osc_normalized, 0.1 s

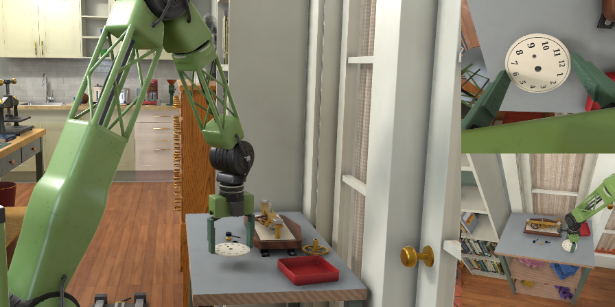R 620 26 55, 1 0 -100, 92 -38 1, 98. Base. Camera -353 -889 526, 72 68 -16, 69 -72 1

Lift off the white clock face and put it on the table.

[-0.017, -0.003, -0.070, 0.002, 0.004, 0.031, -0.71, 0.000, 0.000, 0.000]
